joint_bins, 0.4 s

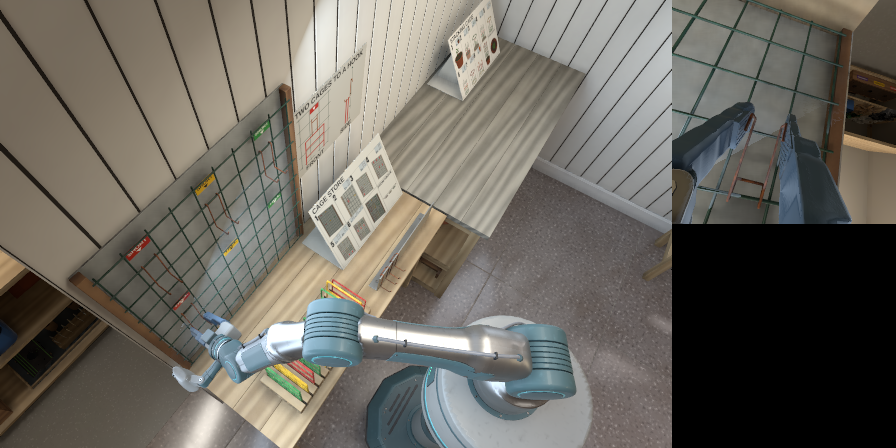R joints -31 71 80 50 -33 -26, 764 311 244, 82 0 -57, 0 100 0, 38. Torso joints 419. Base. Camera 263 392 1467, 27 -42 -87, -82 -57 2

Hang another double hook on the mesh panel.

128 128 128 128 128 128 141 128 128 128 128
